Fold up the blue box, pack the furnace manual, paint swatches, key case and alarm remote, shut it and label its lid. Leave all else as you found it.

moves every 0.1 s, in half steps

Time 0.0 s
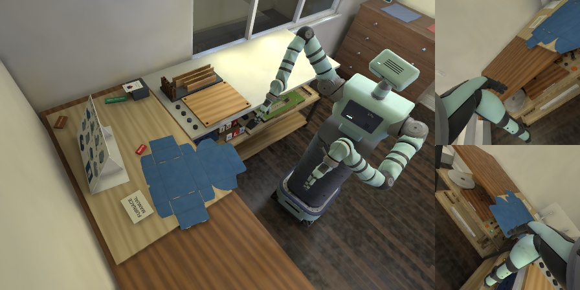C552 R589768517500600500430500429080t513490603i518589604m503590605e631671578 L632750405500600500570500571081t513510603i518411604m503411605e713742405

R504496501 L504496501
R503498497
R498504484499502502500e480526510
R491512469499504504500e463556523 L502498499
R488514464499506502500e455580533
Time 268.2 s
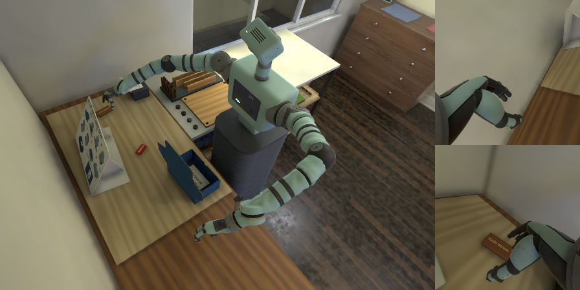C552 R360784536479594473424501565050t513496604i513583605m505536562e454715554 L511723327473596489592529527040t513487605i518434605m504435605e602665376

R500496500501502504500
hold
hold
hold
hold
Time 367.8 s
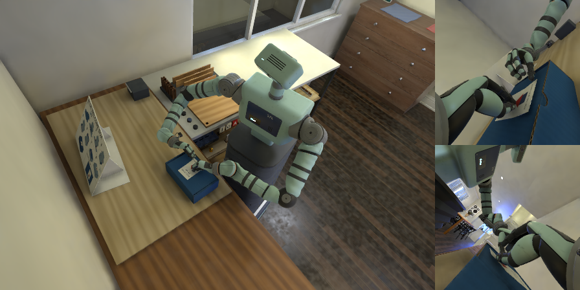C552 R492781449563558448543418461014t513526605i517553605m503553605e479755542 L497784432443582510581558487000t512462603i518456605m503460605e602756384

R494498508
R494496508
R495496505
R499498504
R501498502
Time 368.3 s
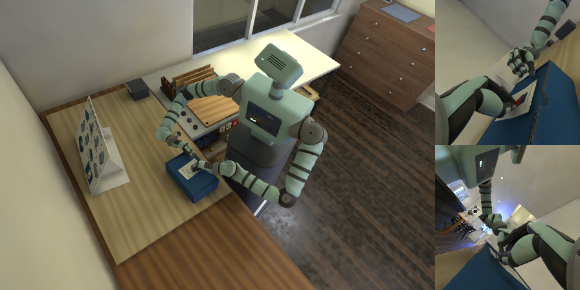C552 R490781451563558448543419461014t513526605i517553605m503553605e479754543 L497784432443582510581558487000t512462603i518456605m503460605e602756384

hold
hold
R477478523t500498500i500502500m500502500 L502500501
R452458549t500492500i500507500m500507500 L503500503
R445454561i500507500m500508500e492462531 L504500507
R447458563 L507500510
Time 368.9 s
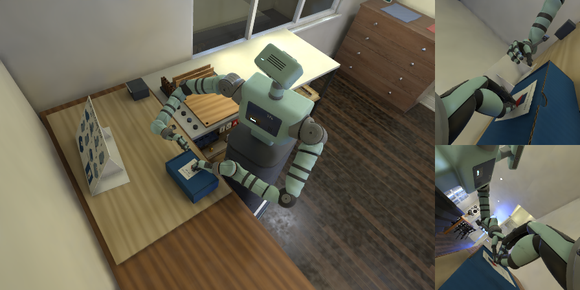C552 R481774459563558448543419461024t513521605i517558605m503558605e477747548 L497784433443582510581558487000t512462603i518456605m503460605e602757385

R450460564 L514500519
R448460565 L523500529
R448460565 L527500536
R452462559 L524500535
R471474535 L508500529
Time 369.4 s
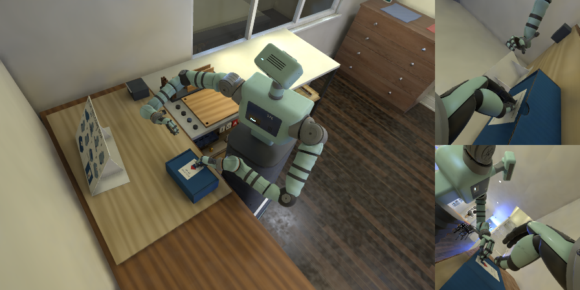C552 R466764477563558448543419461029t513519605i517560605m503561605e475736555 L502784440443582510581558487000t512462603i518456605m503460605e605761388

L491498526
L484498523e473500514
L483498519
L475498499
L467498478
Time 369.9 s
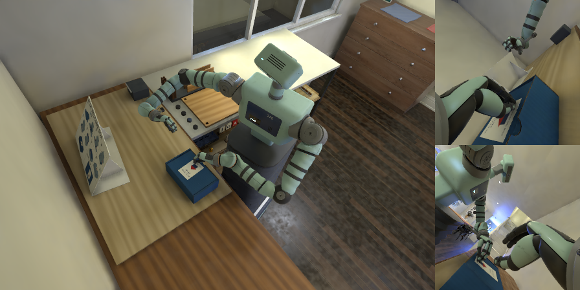C552 R465763478563558448543419461029t513519605i517560605m503561605e475735555 L496784444443582510581557487000t512462603i518456605m503460605e599761391

L462498467t501496499i499506498m500500499
L460498463i499505498m500502499
L460498463
R502496501 L460498463
L462500463t501497499
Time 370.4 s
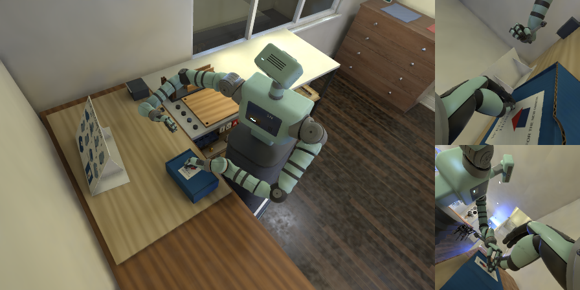C552 R465763478563558448543419461029t513519605i517560605m503561605e475735555 L485784435443582510581557487000t512461603i518455606m503460605e592755389

L467500464m501500499
L488502466m501502499
L514502469m501502500
L526500468t501498500e523490477
L528502467m500504499
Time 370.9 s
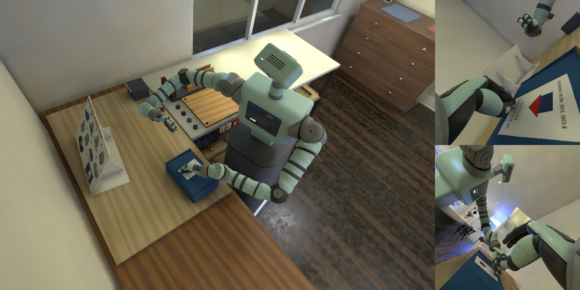C552 R465763478563558448543418461029t513519605i517560605m503561605e475735555 L484784427443582510581558487000t513461603i518455606m504458606e593751386

L527502470
L528502475
L534502496
L541502520
L545502533
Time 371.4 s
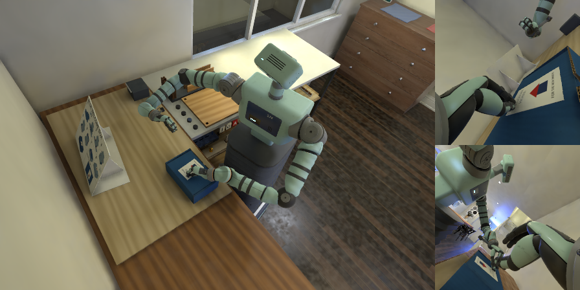C552 R465763478563558448543419461029t513519605i517560605m503561605e475735555 L492784424443582510581558487000t512461603i518455606m503459606e600752382

L545502535
L544502537
L544502537
L543500536e522516504
L544494529i500506498m500503498
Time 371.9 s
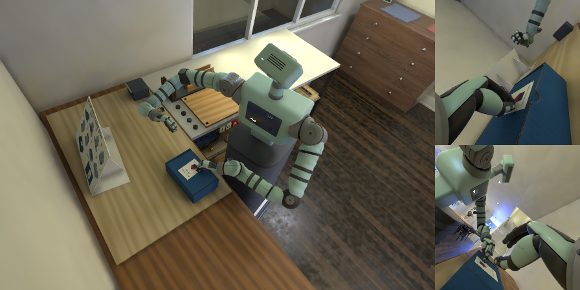C552 R465763478563558448543419461029t513519605i517560605m503561605e475735555 L502784433443582509581558487000t512461603i518455606m503459606e608759384

L539464506t501503500i500501499m500497499
L536432479t500513501i500491500m500489501
L546430456t500519501i501484500m499481501
L559442437t500517501i500486500m500486500
L565450429i500491500m500489499e573428448
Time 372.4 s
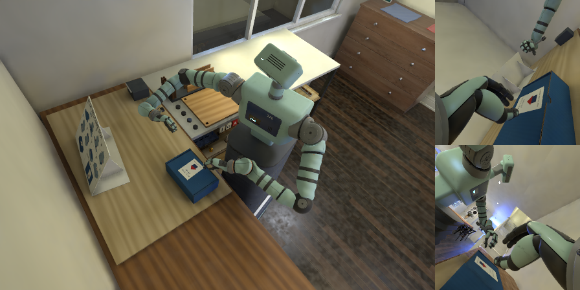C552 R465763478563558448543418461029t513519605i517560605m503561605e475735555 L513772428443582510581557487016t513475604i518445605m503447606e618749374

L561456435t500505500
L537472462
L513488488
hold
hold
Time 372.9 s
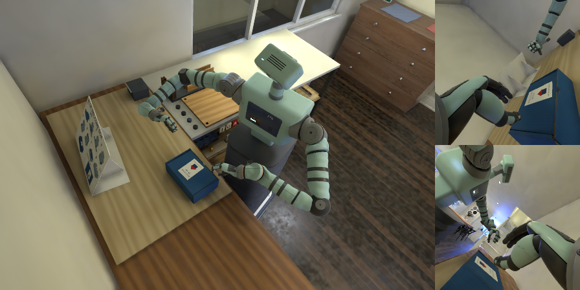C552 R465763478563558448543419461029t513519605i517560605m503561605e475735555 L523765417443582510581557487030t513482604i518439605m503439605e628739369

hold
hold
hold
hold
hold
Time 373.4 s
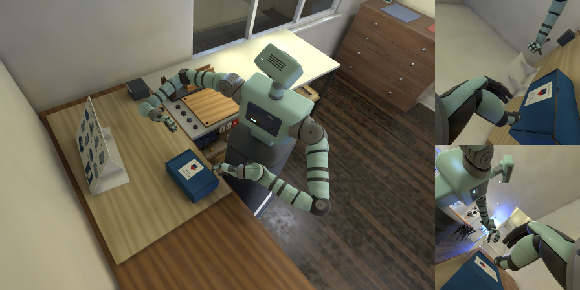C552 R465763478563558448543419461029t513519605i517560605m503561605e475735555 L523765417443582510581557487030t513482604i518439605m503439605e628739369

hold
hold
hold
hold
hold
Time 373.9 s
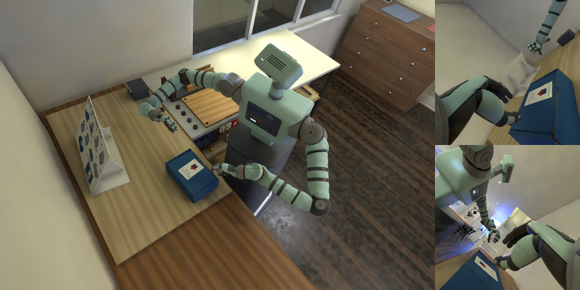C552 R465763478563558448543419461029t513519605i517560605m503561605e475735555 L523765417443582510581557487030t513482604i518439605m503439605e628739369

done
